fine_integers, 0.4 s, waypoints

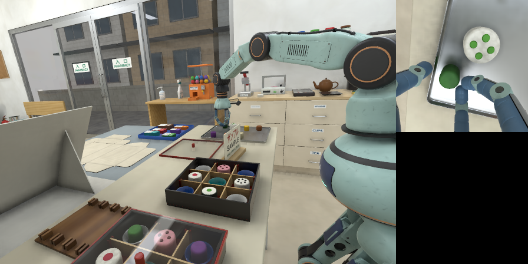R 509 -444 34, -1 0 -100, 25 97 0, 29, tips 0 -52 146, 7 3 146, -7 3 146. Base. Camera 196 653 320, 38 -88 -27, -92 -38 -7
50858,-44440,3377,-3916,-31100,-49,2936,0,-5236,14648,738,327,14594,-686,329,14617,0,0,0

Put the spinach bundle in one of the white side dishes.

50851,-44437,3387,-3918,-31099,-47,947,0,-4380,14651,365,189,14685,-386,229,14617,-7,14,0
